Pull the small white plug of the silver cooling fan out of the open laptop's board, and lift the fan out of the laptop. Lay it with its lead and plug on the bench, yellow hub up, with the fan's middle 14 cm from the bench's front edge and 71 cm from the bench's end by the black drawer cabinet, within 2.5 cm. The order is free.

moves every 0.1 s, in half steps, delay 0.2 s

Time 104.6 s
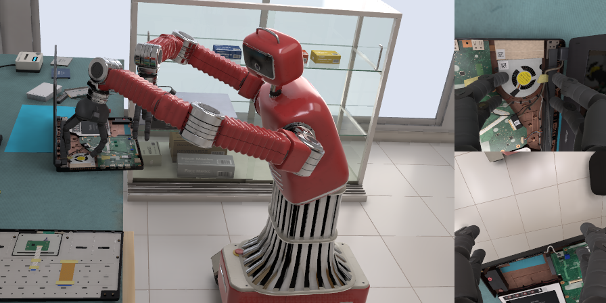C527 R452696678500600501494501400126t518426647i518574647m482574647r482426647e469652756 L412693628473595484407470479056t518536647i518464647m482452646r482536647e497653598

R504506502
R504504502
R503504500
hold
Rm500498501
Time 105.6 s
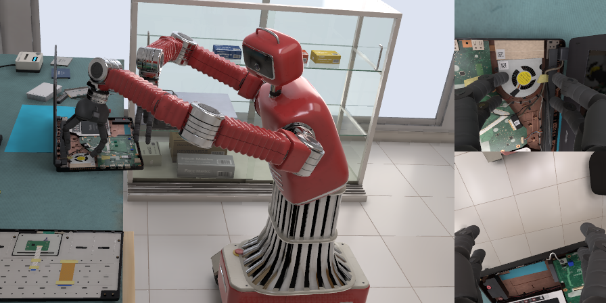C527 R453698679500600500494500400126t518426647i518574647m482575646r482426647e469653758 L412693628474595484407471479056t518536647i518464647m482452646r482536647e497653598

R506508500 L476514489
R506508500 L475514487
R506508500m500493503
L475514487
Rm500491503
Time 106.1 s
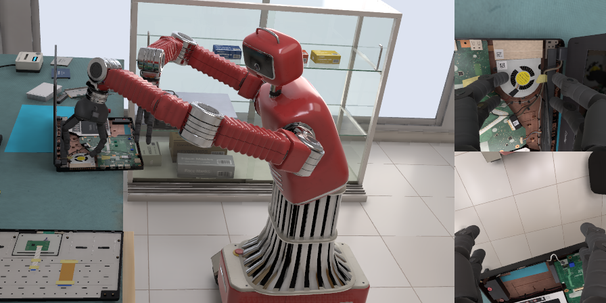C527 R453699679499600499492499400126t518426647i518574647m482578645r482426647e469653759 L411693628474595484407471479056t518536647i518464647m482449646r482536647e497653599

Rm500491504
Rm500490504
Rm500490504
Rm500489504 L479512489
Rm500488504 L481510491
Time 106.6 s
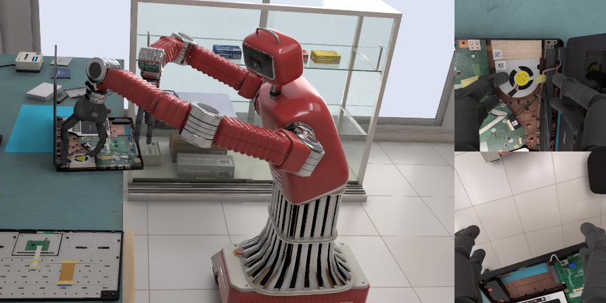C527 R454698679499600499492498400126t518426647i518574647m482577645r482426647e469653759 L411693628474595484407471479056t518536647i518464647m482448646r482536647e497653599

hold
R503508500504496496500m500488504 L482508489
Rm500488505 L482506489
Rm500487505 L483506491
hold
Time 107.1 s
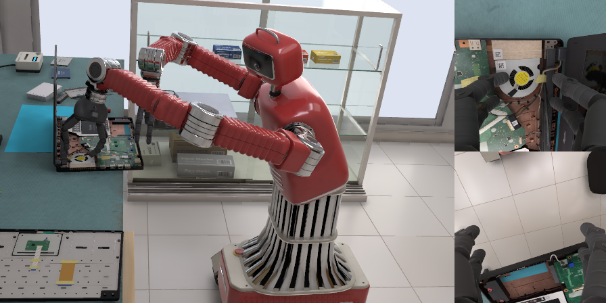C527 R453699679499600498492498400126t518426647i518574647m482576645r482426647e469653759 L411693628474595484407471479056t518536647i518464647m482449646r482536647e497653599

Rm500486505
hold
Rm500486505
hold
R504508502m500485505 L482504489
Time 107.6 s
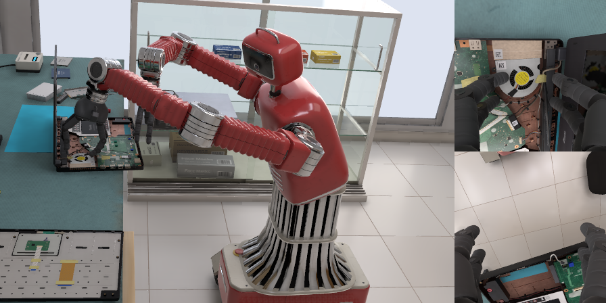C527 R453698679499600498492498400126t518426647i518574647m482576646r482426647e469653759 L411693628473595483407470479056t518536647i518464647m482449646r482536647e497653598

hold
L483502491
Rm500484505 L483500491
L483498491
hold
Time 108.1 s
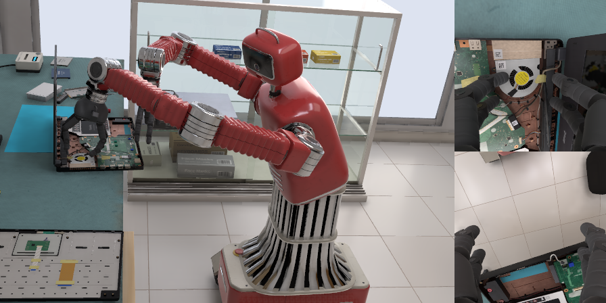C527 R453698679499600498492498400126t518426647i518574647m482576646r482426647e469653759 L411693628473595483407470479056t518536647i518464647m482449646r482536647e497652598

Rm500484505 L486498491m500543490
Lm500485506
Lm500471510
Rm500484505 L500498500m500471508
R506506500 L500496500500500500500
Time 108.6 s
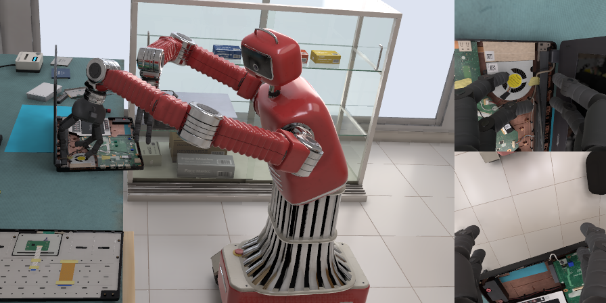C527 R453698679499600498493498400126t518426647i518574647m482575646r482426647e469653759 L409692626470594482409466478056t518536647i518464647m482487642r482536647e497652598

R503496500 L503488497500500494500
R499484501 L509482492501500486500m500497500
R504458507 L515480481503498476500
R513432515m500490503e515466502 L521484473503498470500
R527416530m500504499e520458517 L521492467504498469500
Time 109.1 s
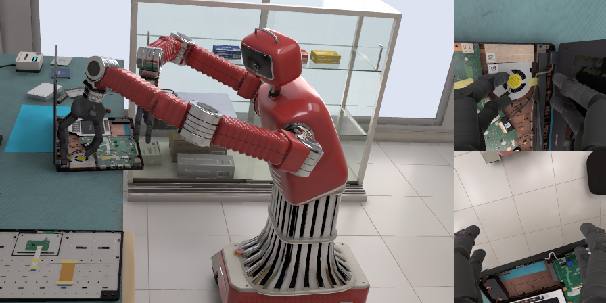C527 R453697679500600499493499400126t518426647i518574647m482566649r482426647e470652758 L410690625476595482407472478056t518536647i518464647m482465647r482536647e496652602

R538416544m500512496e524458532 L520500468504498472500
R542430549m500513496 L518506473503498476500
R540446544 L515508478501498480500
R524472527 L508506488499500487500
R509488510 L503502497500500494500
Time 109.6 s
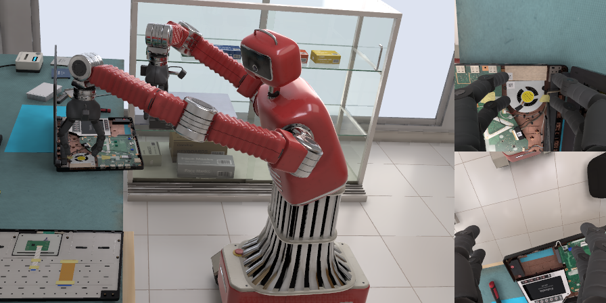C527 R461678688500600500494500400126t518426647i518574647m482571648r482426647e475643766 L415690618500599485403496475056t518536647i518464647m482464646r482536647e492654610

hold
L501498499
hold
hold
hold
L500500500
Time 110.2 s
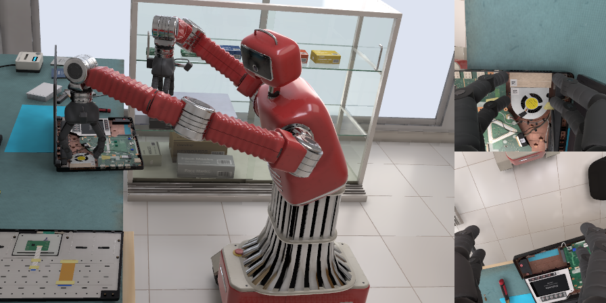C527 R462676690501600500494500400126t518426647i518574647m482573647r482426647e475642767 L416691617504599486403500475056t518536647i518464647m482464646r482536647e491654611

hold
hold
L501496499
hold
L503502500500498500500
L504512502500496500500
